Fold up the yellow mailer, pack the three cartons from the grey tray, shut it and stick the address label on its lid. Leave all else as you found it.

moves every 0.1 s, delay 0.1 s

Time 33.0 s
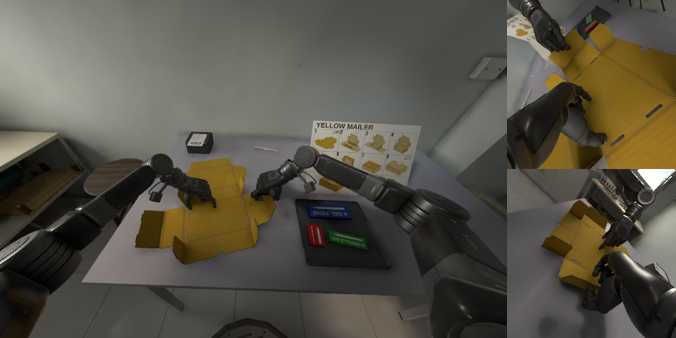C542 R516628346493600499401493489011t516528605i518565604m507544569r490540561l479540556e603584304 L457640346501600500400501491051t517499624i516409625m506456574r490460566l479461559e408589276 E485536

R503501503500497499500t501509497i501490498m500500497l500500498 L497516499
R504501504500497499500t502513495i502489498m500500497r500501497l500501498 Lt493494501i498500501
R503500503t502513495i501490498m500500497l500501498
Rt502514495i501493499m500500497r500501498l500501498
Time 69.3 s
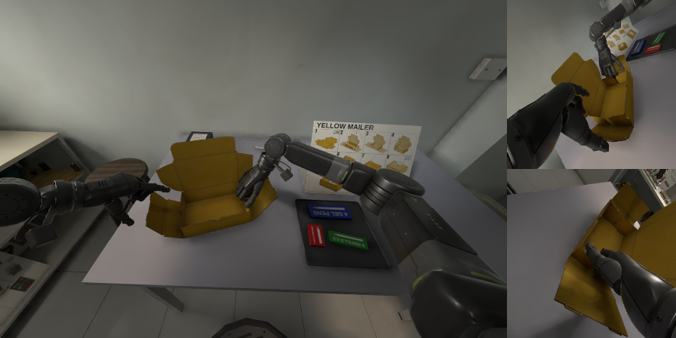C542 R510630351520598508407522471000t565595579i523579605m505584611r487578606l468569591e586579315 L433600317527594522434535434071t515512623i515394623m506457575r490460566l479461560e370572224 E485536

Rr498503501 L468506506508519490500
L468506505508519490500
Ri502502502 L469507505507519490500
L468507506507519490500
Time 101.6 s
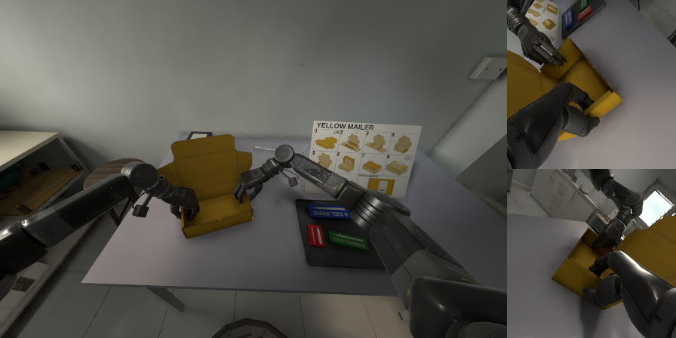C542 R498633350472596490411470467016t515531623i523562625m507562624r490542560l479541554e584593310 L447637331485599497404485477003t516466624i521447622m506448622r490457554l478458551e392583264 E485536

R499510499t501520493m500492497
R499515499t501521492i498489496l500500499
R499520499t501522492m500492496r500500499
R499521499500500497500t502524491m499491496e497503500
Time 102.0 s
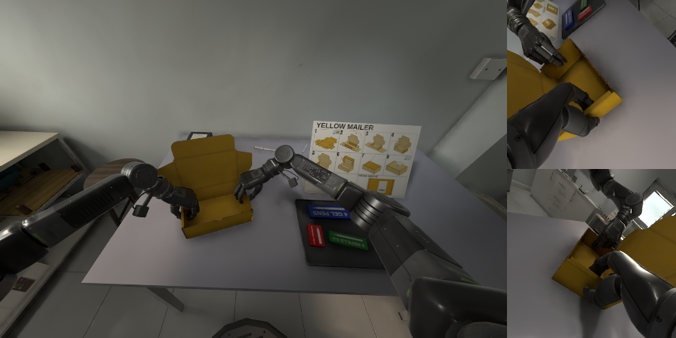C542 R498633350472595490411470466015t515532623i524562625m506561624r490543559l478540553e583593310 L447637332485599497404485477003t515466624i521447622m506448623r490456554l478458551e392583264 E485536

R499521499501500492500
R499522498502500488500t502525490i498489496m499491496l501501499
R498522498502501487500t502526490m499490496r500499500
R498522498502501486500
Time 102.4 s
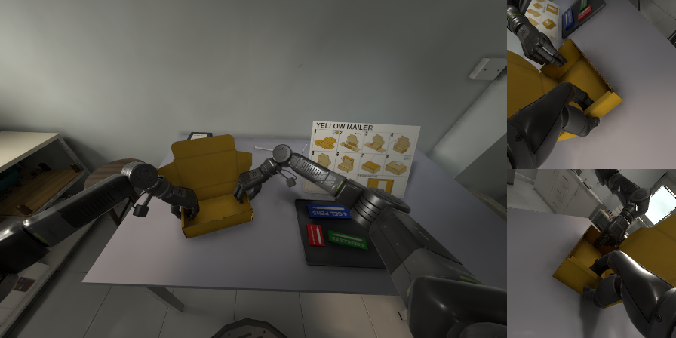C542 R498634351479598494409478465012t516533622i523560624m506560623r490544557l478541552e583591312 L447637332486599497404485477003t515466624i521447622m506448623r490456555l478458551e392583265 E485536

R498523498502501486500t502526489i499489496r500499500
R498523498501501487500t502527488m500492496
R498523498501501487500t502527488
R498523498500500491500
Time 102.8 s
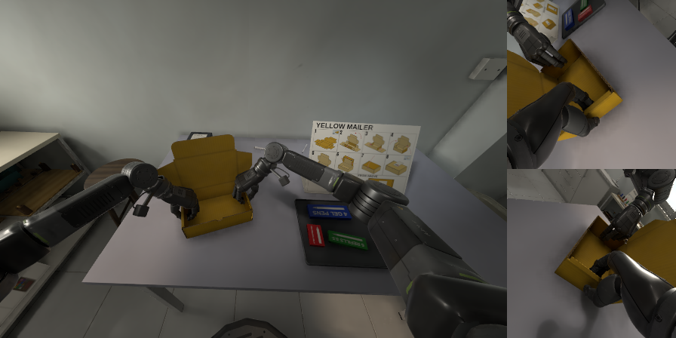C542 R498635351495600501407496465005t517535622i523556622m505555622r490544555l479541552e581587314 L447637332485599497404485477003t515466624i521447622m506448623r490456555l478458551e392583265 E485536

R499522497498500495500l500500499
Rr500500502
hold
hold
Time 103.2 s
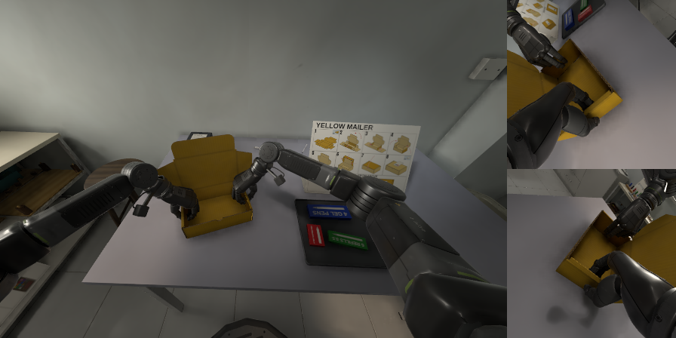C542 R498635351503600504406504465004t517536621i523555622m506555621r490543554l478541551e579585315 L447637332485599497404485477003t515466624i521447622m506448623r490456554l478458551e392583265 E485536

R499521498497500498500t502523490i499495498m500496498
R500522498498500497500t501519493i499497499m500499500
R500523498499500495500t501515495i499499500m500500501
R501523498499501493500t500513496i499500500m500501501
R501523498499501492500t500511497i500501501m500502501
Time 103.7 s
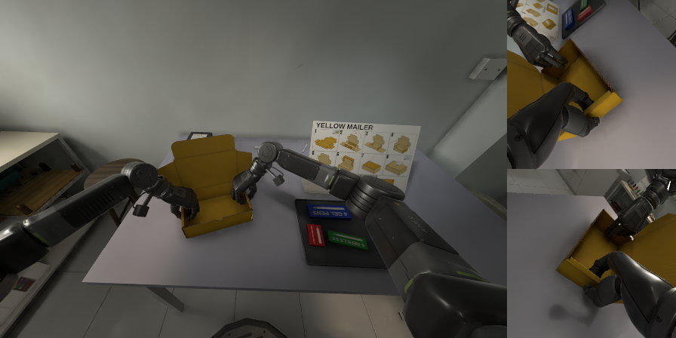C542 R498636351505600505407507465005t517536622i522555622m506555621r490543553l478541551e578585316 L447637332486599497404485477003t515466624i521447622m506448623r490456555l478458551e392583265 E485536

R501522498499501492500t500510497
R502520498498500494500t500510497
Rt500510497i500501500m500502500
R503517498
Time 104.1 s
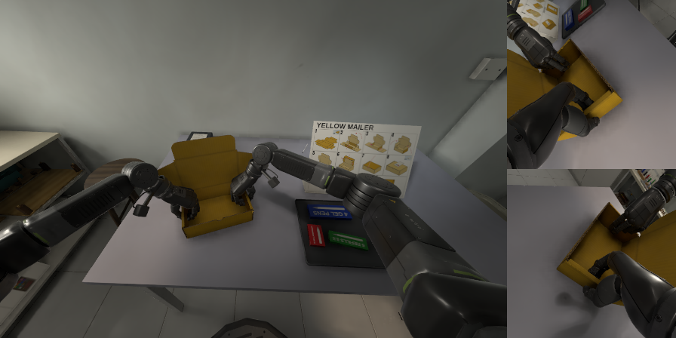C542 R498637351514599508407516465008t517533623i522556623m506557622r490543552l478541550e576584316 L447637332486599497404485477003t515466624i521447622m506448623r490456555l478458551e392583265 E485536

Rt500509498i500501500m500501501
Rm500501501
Ri500501500
R500500501500500500500t500513497i500498500m500498500 L500500501500500500500
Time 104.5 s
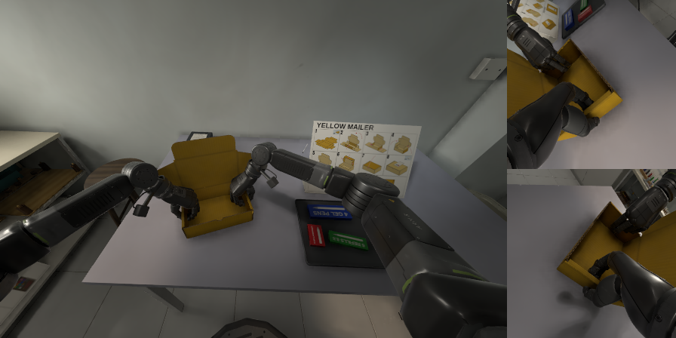C542 R498638351514599508408516465011t516532623i522557623m506559623r490543552l478541550e576584317 L447637332486599497404485477003t515466624i521447622m506448623r490456555l478458551e392583265 E485536

hold
hold
Rt500512496i500497499m500497499
Rt500513496i500497500
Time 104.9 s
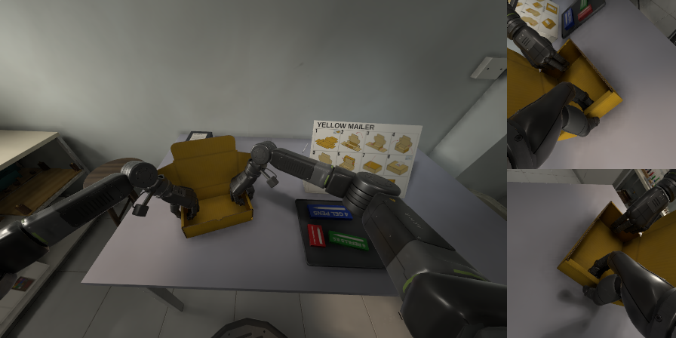C542 R498637351515598510408518465008t517534624i523556624m506557623r490543554l478541551e576583316 L447636331485599497404485477004t515466624i521447623m506448623r490456555l478458551e392582264 E485536

R501504498m500498500 L501501498t498472488i499511495m500507496
R503511496495501501500 L501504496499500499500t497477491i500508497m500505498
R504516494494502501500 L500506495t496481493i500507497m500503498
R505517494i500499499 L500507495t496483494i500506498m500502499
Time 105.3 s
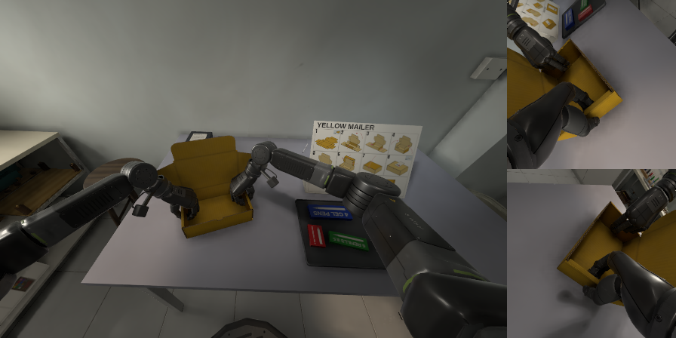C542 R498637351514599509408517465006t517534624i523555624m506555623r490543554l478541551e577584316 L447637331486599498404485477004t515466624i521446623m506447623r490456555l478458551e392582264 E485536

R505517495496501500500 Lt496485495m500501500
Lt497486495i500505498
Rt501514496 Lm500501500
Lt497488496i500504498
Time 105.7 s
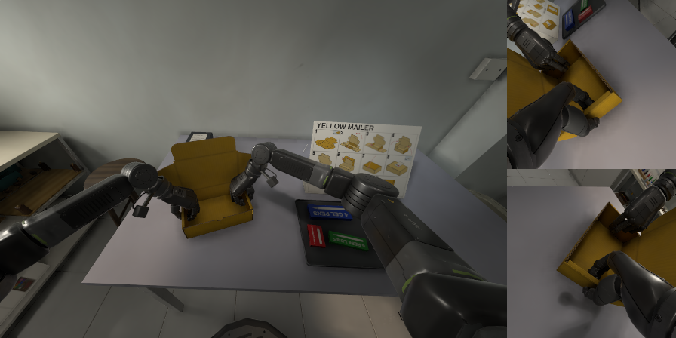C542 R498637351514599507408516465007t516532624i523554623m506554623r490543553l478541550e576584316 L448637332486599497404486477005t514467624i522446623m506447623r490456555l478458551e392583264 E485536

R506512495496501502500t501512496i500501500m500501500l500500501 L499505496499498498500t499495499i499502500m500501500r500500501
R506507494495502505500t500505498i501506501m500506501r500498507l501499503 L499503496500495495500t500501500i499500500m500499500r500500501
R507502494494502507500t500498500i501509502m500509502r500497512l501498507 L498501496501492493500i500499500
R507498494494503508500t500499500i501507502m500506502l501498505 L497499496501491493500t500498500i500500499m500500499
R506498496495502506500t500494500i500509501m500508501r500498511 L496499497501493494500t500498499i500499500m500499500
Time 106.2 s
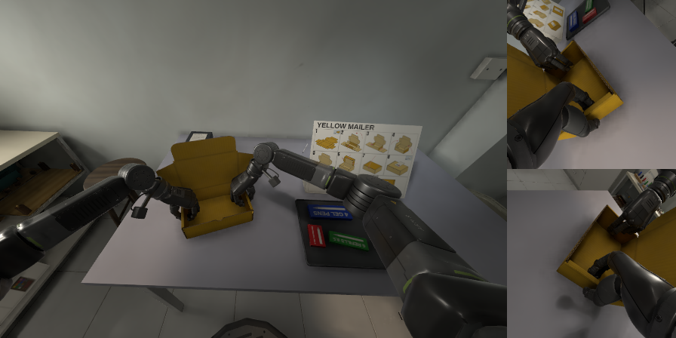C542 R498636349510599504407511466014t515531624i523559624m506560624r490542555l478540553e578585315 L448636331490600498404490473009t514470625i522446623m506446623r490456555l478458551e391583262 E485536

R505501496t500491500i500509501m500509501r500499509l501500502 L496499497t501500499i500497500m500497500r500500499
R505502498t500492500r500500509 L496499498t501506499i501489502m500488501r500501502l501501502
R504501498498501501500t500499500i500501500m500501500r500500508 L497498498t501504500i501491502m500491502r500504504l500501503
R505490498498503502500t500497500i500503500m500503500r500500507l500500502 L496486498500497498500t501505501i501491502m500491502r500503505l501502505
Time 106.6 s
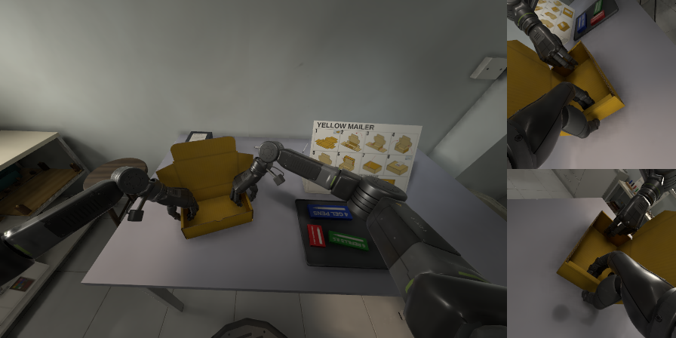C542 R499634349505600501406505467031t515523624i524570626m506570625r490540564l479539558e580585314 L448635330495600498406495467013t514471624i522442623m506442623r490456555l478458551e389584259 E485536

R505474499497505505500m500503500r500500506 L496470498502495495500t500507500i501490501m500490501r500502507l500501503
R505458500497507507500e516486499 L496454499503492493500t500505500r500501506l500500503
R503449500498508508500r500501498 L497450498503492492500r500500503l500500502
R503461500498506506500r500501497 L498462498502494494500r500500502
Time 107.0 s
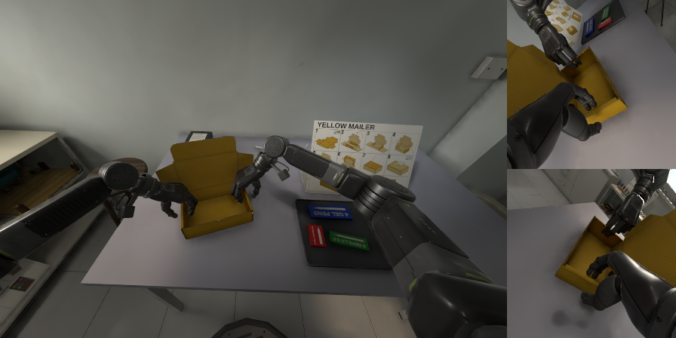C542 R500626348500600498404499472037t515521624i524572626m506573625r490540571l478539559e584583313 L447626329500600500407500462034t515478624i523429625m506429625r490459563l478460556e386581255 E485536

R502481500499503503500r500501497 L499482498r500500502l501500501
R500496500r500500498 Ll501500501
L500500500
hold
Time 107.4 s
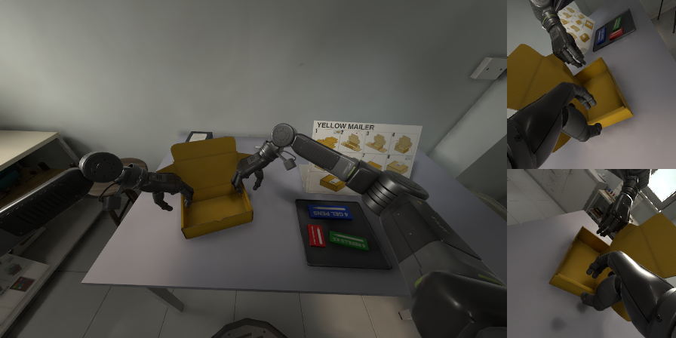C542 R501616349495600497403494477037t515520624i524573626m506573625r490541568l478539559e587580313 L446616329505600502410506457037t515479624i524427625m506427625r490460566l478460558e383579254 E485536

Rr500499499 Ll500501501
hold
L500499498
L501499498
L501499498
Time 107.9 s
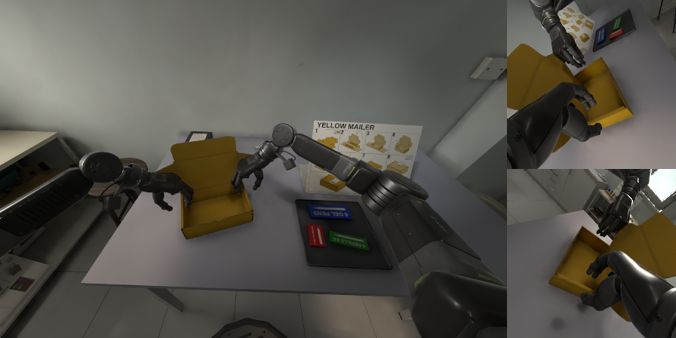C542 R501616349495600497403494477037t515520624i524573626m506573625r490540566l478539559e587580313 L446616329505600502410506457037t515479624i524427625m506427625r490460566l478461559e383579254 E485536

hold
hold
R501498499 L500499499
R500493499e496504497 L500493499e503501499
R500483499e491504494 L500484499e508501498
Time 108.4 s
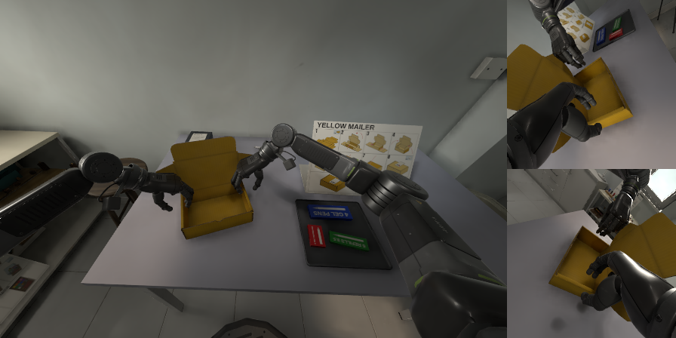C542 R501616349495600497403494477037t515520624i524573626m506573625r490540566l478539559e587580313 L446616329505600502410506457037t515479624i524427625m506427625r490460566l478461559e383579253 E485536

R500474498e487501491 L500474499501500500500e512499498
R501469498501500500500e486495491 L501470498e514496499
R500472499e487491492 L501472498e514492499
R500475500e487488493 L501475499e513490500
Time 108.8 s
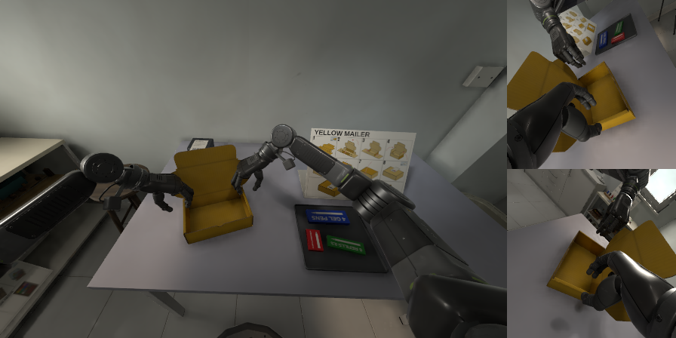C541 R500615352494600498403494477037t515520624i524573626m506573625r490540566l478539559e582587314 L445615332506600503410506457037t515479624i524427625m506427625r490460566l478461559e386585256 E485536

R500479500e488488493 L500479500e513490500
R500482499499500500500e488489492 L500481500e513491499
R500489499e488493492 L500488499e513495499
Re491499495 L500496499499500501500e510500500
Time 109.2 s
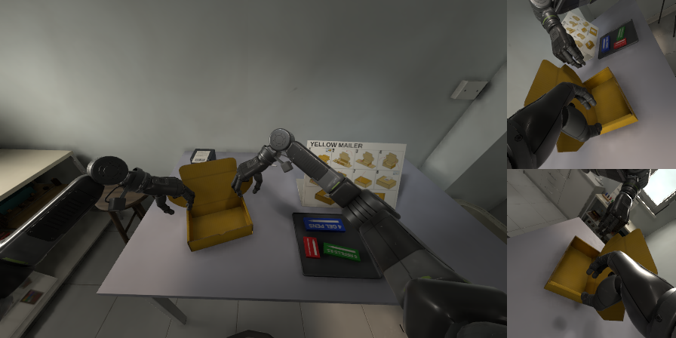C539 R498617356494600498403494477037t515520624i524573626m506573625r490540566l478539559e577592316 L444617337506600503410506457037t515479624i524427625m506427625r490460566l478461559e389592260 E485536

hold
hold
R501498500
hold
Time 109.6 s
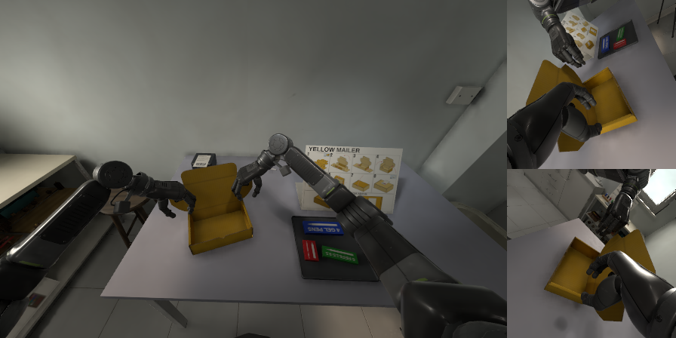C538 R498619358494600497403494477037t515520624i524573626m506573625r490540566l478539559e574596315 L444620338505600502410505457037t515479624i524427625m506427625r490460566l478461559e391595261 E485536

R502499499500501500500t500497500i500503500m500503500 L500497498501501500500t500501500i500499500m500499500
R509501498500508500500t500492500i500509500m500508500 L495497496505505499500
R518504497500515499500t500487500i500514500m500513500 L489496493510511499500i500499500m500499500
R525506496500520499500t500488500m500512500 L485496490513514499500
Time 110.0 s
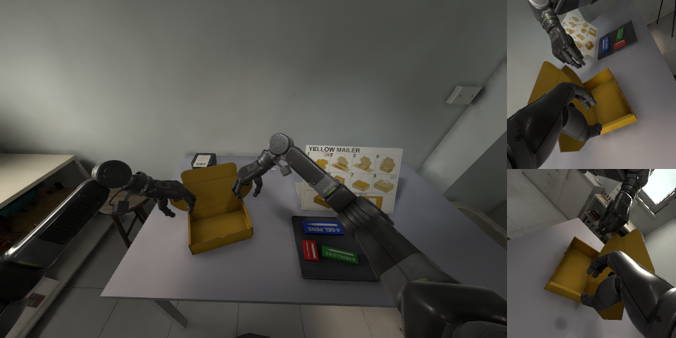C538 R499619358494600497402494480043t515518624i524576626m506576625r490540566l478539559e576596315 L443619338505600504409506459038t515480624i524427625m506427625r490460566l478461559e391595260 E485536

R526506495500520500500 L485495489514515499500
R526506496500521500500m500503500 L485495490514515499500
R526506497499521499500 L484496491514516498500
R525506497499520499500 L484495492514516498500
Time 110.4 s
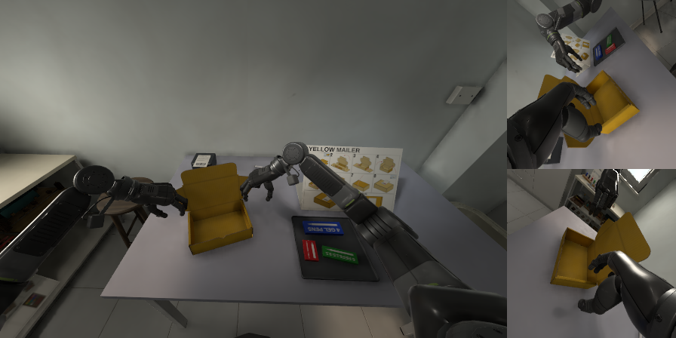C538 R508622357494600499400495506066t515506624i524587626m506588625r490540566l478539559e588599309 L437618335509598520403513479039t514480624i524426625m506426625r490460566l478461559e387596254 E485536

R526507496500520499500 L485496492513515499500
R526507496500520499500 L490497494509510500500
R526506496500521499500
R525506496500521500500
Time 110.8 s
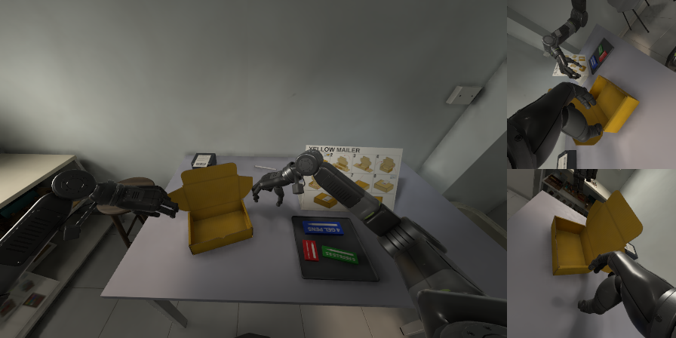C538 R518625356496600499405496532067t515506624i524587626m506588625r490540566l478539559e599601302 L432616333515593534401516500039t514480624i524426625m506426625r490460566l478461559e385597249 E485536

R525507496500521500500
R526507497499520499500
R526507497499520499500
R526506496500521499500
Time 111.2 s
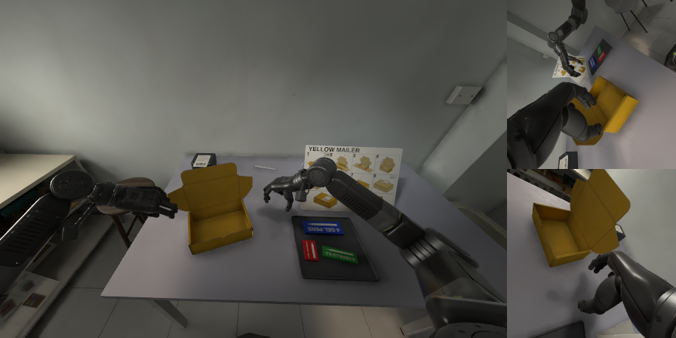C538 R527628355496600500418497556067t515506624i524587626m506588625r490540566l478539559e607600294 L432616333515593534401516500039t514480624i524426625m506426625r490460566l478461559e384597249 E485536

R525506496500521499500
R525506496500521499500
R525506497500520499500
R525507496500520499500
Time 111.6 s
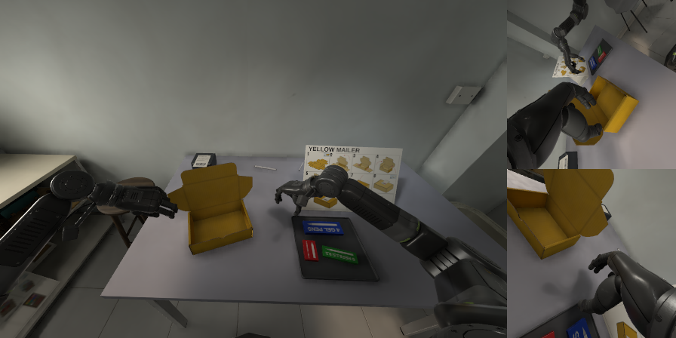C538 R537630354497600501436498577067t515506624i524587626m506588625r490540566l478539559e614599288 L432616333515593534401516500039t514480624i524426625m506426625r490460566l478461559e385597249 E485536

R526506496500520499500
R526507496499521499500
R525506497499521499500
R525507497499521499500
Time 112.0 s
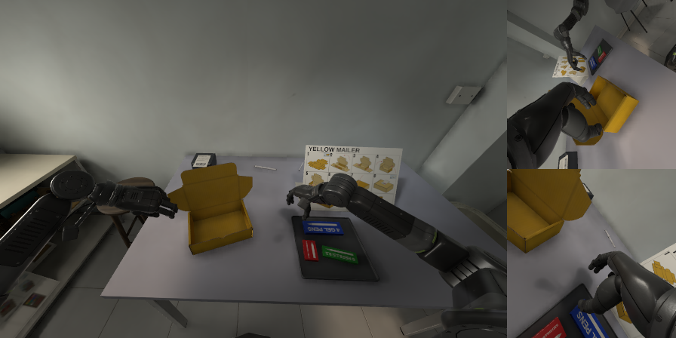C538 R547633353498600501458498591067t515506624i524587626m506588625r490540566l478539559e619597282 L432616333515593534401516500039t514480624i524426625m506426625r490460566l478461559e384597249 E485536

R525506496500520499500
R526507496500521499500
R526508496500520499500
R530513498500517499500
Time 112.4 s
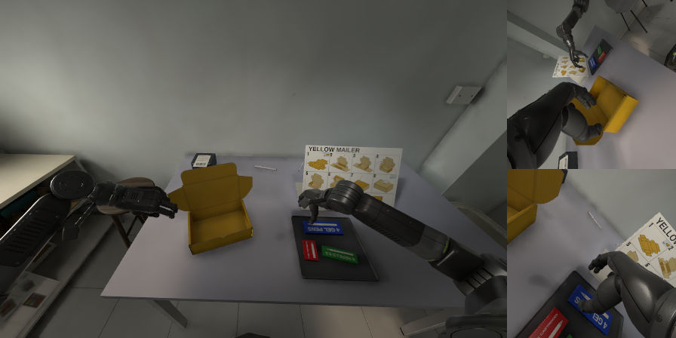C538 R556636352499600501484499599067t515506624i524587626m506588625r490540566l478539559e622596278 L432616333515593534401516500039t514480624i524426625m506426625r490460566l478461559e384597249 E485536

R534519498500512499500
R540526499
R541530499
R529521499
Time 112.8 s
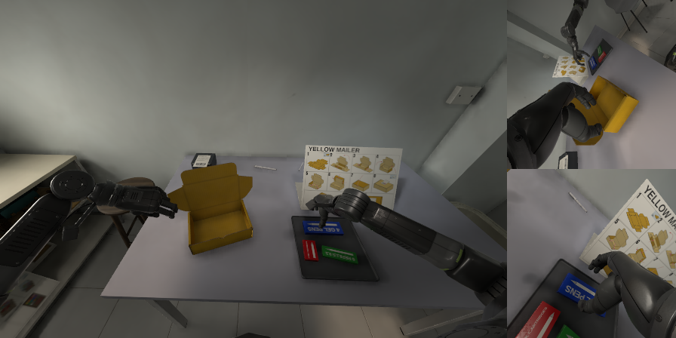C538 R569643352500600501502499600067t515506624i524587626m506588625r490540566l478539559e626593272 L432616333515593534401516500039t514480624i524426625m506426625r490460566l478461559e384597249 E485536

R513509499
R501500500500500500500
hold
hold
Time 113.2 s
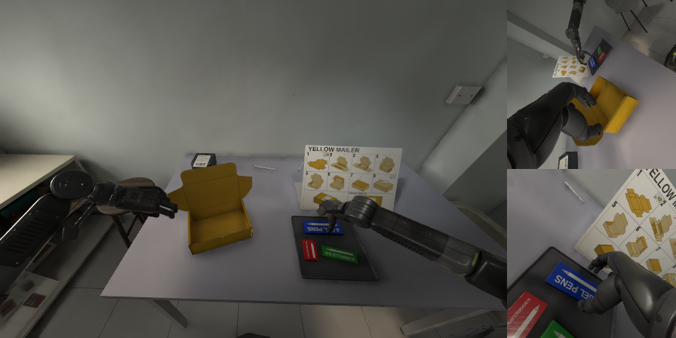C538 R576649352500600501502499600067t515506624i524587626m506588625r490540566l478539559e629589269 L432616333515593534401516500039t514480624i524426625m506426625r490460566l478461559e384597249 E485536

hold
hold
L499499500
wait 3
R500510499500501500500
R500520498
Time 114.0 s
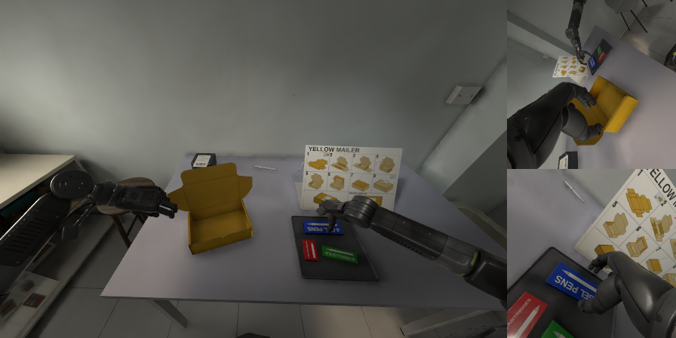C538 R576649352500600500502500600067t515506624i524587626m506588625r490540566l478539559e629589269 L432616333515593534401516500039t514480624i524426625m506426625r490460566l478461559e384597249 E485536

R500528498
R500524499
R500516499
R499506499
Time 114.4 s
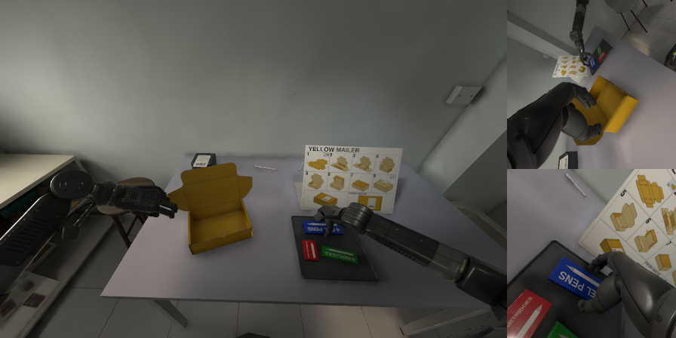C538 R576657352500600500503500600067t515506624i524587626m506588625r490540566l478539559e627594268 L432616333515593534401516500039t514480624i524426625m506426625r490460566l478461559e384597249 E485536

hold
Rt500504500i500498500m500497500
Rt500510500i500493500m500492500
Rt500513500i500489500m500488500
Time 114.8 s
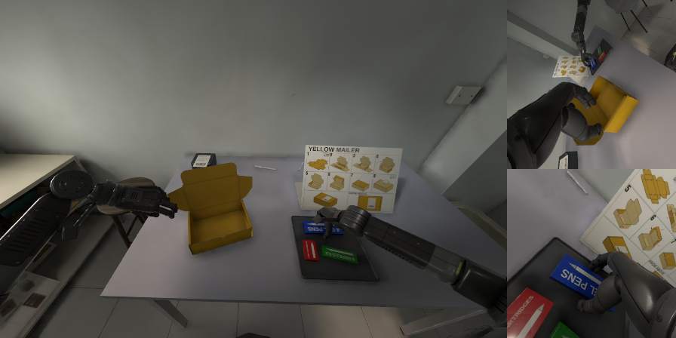C538 R576659352500600500503500600066t515506624i524587626m506587625r490540566l478539559e626596268 L432616333515593534401516500039t514480624i524426625m506426625r490460566l478461559e384597250 E485536

Rt500512500i500489500m500488500
Rt500501500i500501499m500500499
Rt501507500i499500500m500500499r500500498l501500499
Rt501513498i499498499m500497498r500500497l501500497
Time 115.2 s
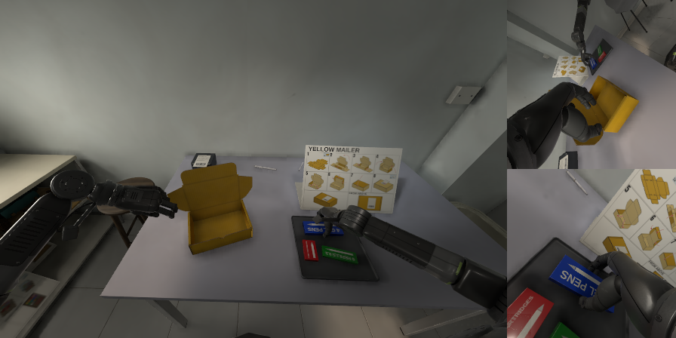C538 R576659352500600500503500600052t515512625i524580626m506580626r490540566l478539559e626596268 L432616333515593534401516500039t514480624i524426625m506426625r490460566l478461559e384597249 E485536

Ri499495500m500495499
Rt501513498i500492499m500492498r500500497l501500497
Rt500512499m500491499r500500497l501500498
Rl500500498
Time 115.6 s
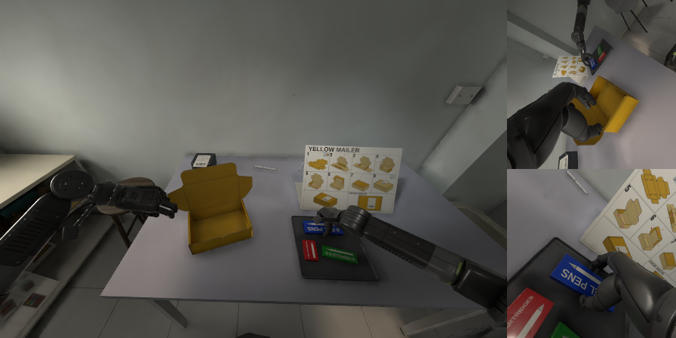C538 R576659352500600500503500600052t515515624i523581625m506581625r490540563l479539556e626596268 L432616333515593534401516500039t514480624i524426625m506426625r490460566l478461559e384597249 E485536

Rr500500497l500500498
R499496499
R498481499t501514499m500493499r500501497l500501498
R494464500
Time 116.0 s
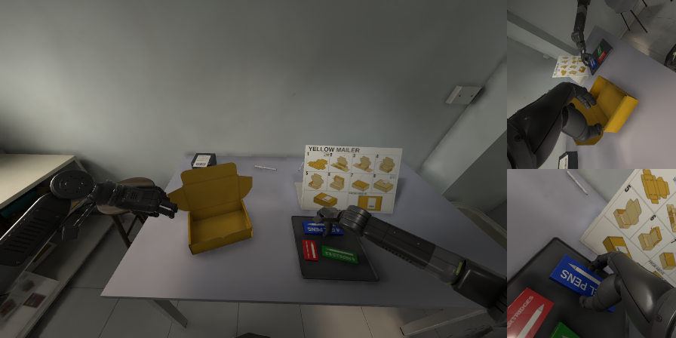C538 R576659351500600500503500600051t515514624i524580625m507580625r490540560l479539554e626596268 L432616333515593534401516500039t514480624i524426625m506426625r490460566l478461559e384597249 E485536

R486451501
R476451500t501514498i499494500r500501498l500501498
R465460501500497500500
R455471502500494500500
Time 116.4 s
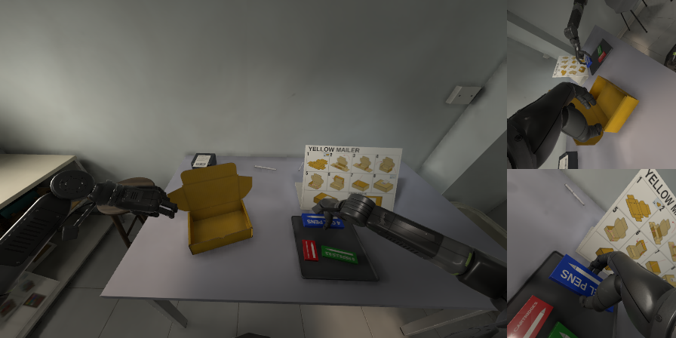C538 R572644352500600501503499600051t515514625i524580625m507580626r490541558l479540552e627592271 L432616333515593534401516500039t514480624i524426625m506426625r490460566l478461559e384597250 E485536

R446484503500491500500m499493498r499501499l500501500
R442490504500491500500
R439494504500490500500
R439494505500490500500
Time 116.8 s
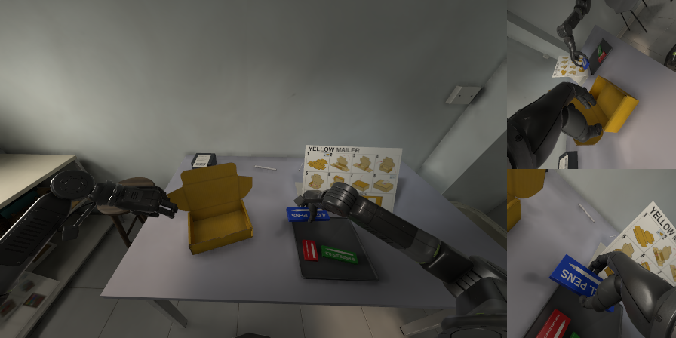C538 R553637353500600500493500600051t515514625i523581626m506580625r490542556l478542551e617602280 L432616333515593534401516500039t514480624i524426625m506426625r490460566l478461559e384597249 E485536

R439495504500490500500e457518532
R439494504500490500500
R440494504500490500500
R440495503500490500500
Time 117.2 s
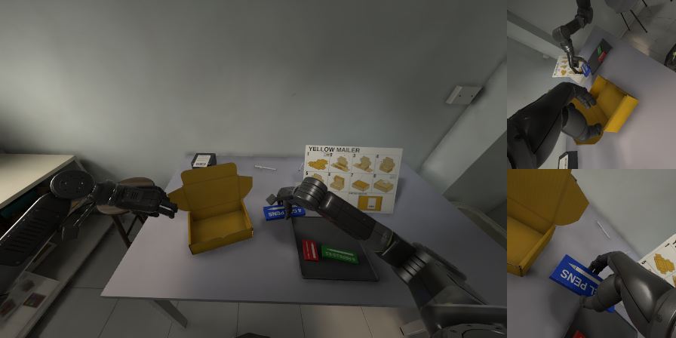C538 R531635354500600500481500598051t515514625i523581626m506580625r490542556l478542551e601609292 L432616333515593534401516500039t514480624i524426625m506426625r490460566l478461559e385597249 E485536

R440496501500491500500
R440498498501493501500
R440500495501496501500
R441503492
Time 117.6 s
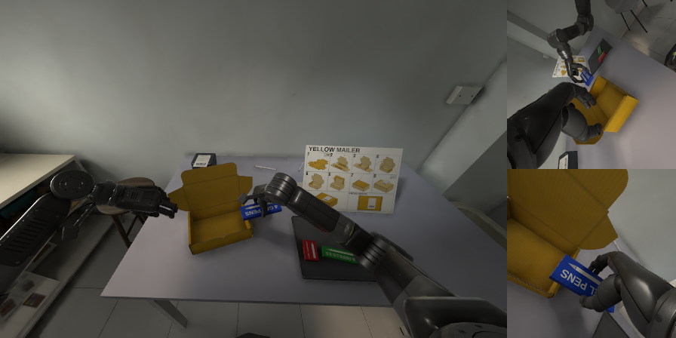C538 R508634355500600500469500595051t515514625i523581626m506580625r490542556l478542551e583613301 L432616333515593534401516500039t514480624i524426625m506426625r490460566l478461559e385597249 E485536

R441504490
R442505489500500500500e450502507
R442505488t499514498m500493499r500501499e450499505
R446505489e453498503
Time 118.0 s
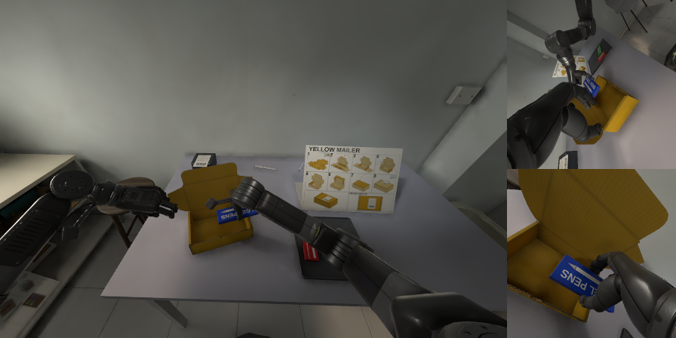C538 R486636352500600500468500595051t515514625i523581626m506580625r490542556l478542551e564615304 L432616333515593534401516500039t514480624i524426625m506426625r490460566l478461559e385597249 E485536

R463503492 L501499499
R484501496
hold
hold
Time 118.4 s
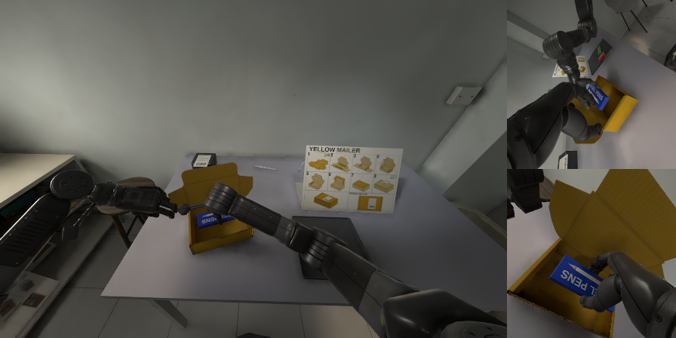C538 R471638349500600500468500595051t514514624i523581626m506581626r490543556l478542551e551615305 L432616333515593534401516500039t514480624i524426625m506426625r490460566l478461559e385597249 E485536

hold
hold
hold
R502498500t502513498
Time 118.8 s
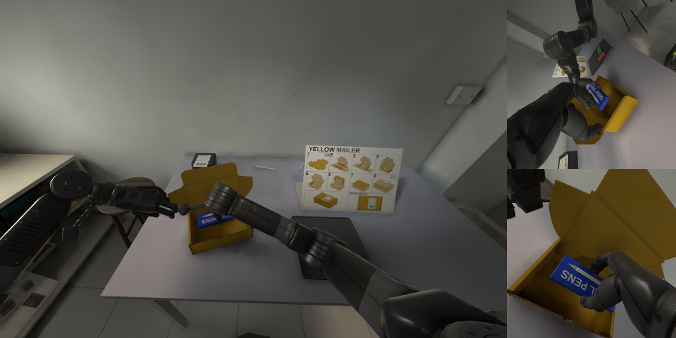C538 R471638349500600500468500595051t514514624i523581626m506581626r490543556l478542551e551615305 L432616333515593534401516500039t514480624i524426625m506426625r490460566l478461559e385597249 E485536

hold
hold
hold
R501520499
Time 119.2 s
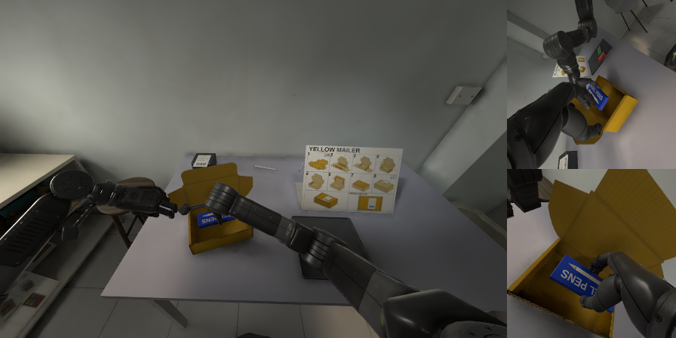C538 R471638349500600500468500595051t515514624i523581626m506581626r490543556l478542551e551615305 L432616333515593534401516500039t514480624i524426625m506426625r490460566l478461559e385597249 E485536

R500540499
R501550498
R501540499
R501530499
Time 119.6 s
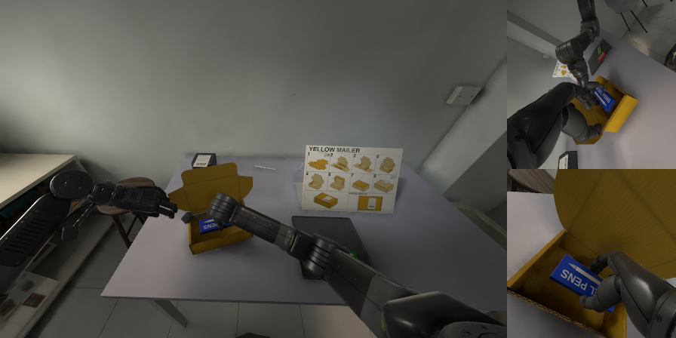C538 R471649349500600500468500595051t515514624i523581626m506581626r490543556l478542551e552619301 L432616333515593534401516500039t514480624i524426625m506426625r490460566l478461559e385597249 E485536

R501522499t500510499i500495500m500495499
R500512499t500503500i500498500m500498500
Rt500499500i500501500m500501500
R501500500t500499500i500501500m500501500
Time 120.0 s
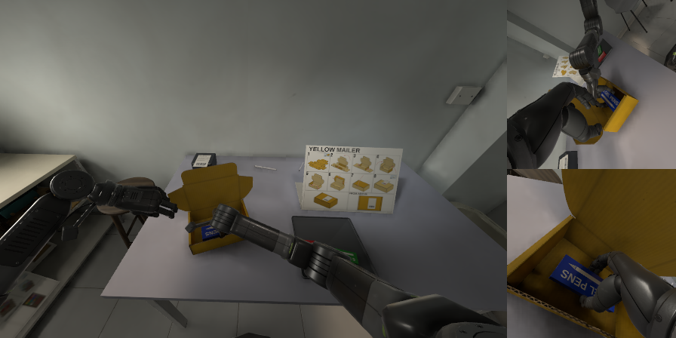C538 R471659349500600500468500595052t515514624i524581626m506581626r490543556l478542551e553621298 L432616333515593534401516500039t514480624i524426625m506426625r490460566l478461559e385597249 E485536

Rt500499500i500502500m500502500
Rt500498500i500503500m500503500
Rt500494500i500506500m500506500r500499501l500499501
Rt500493500r500497503l500500503
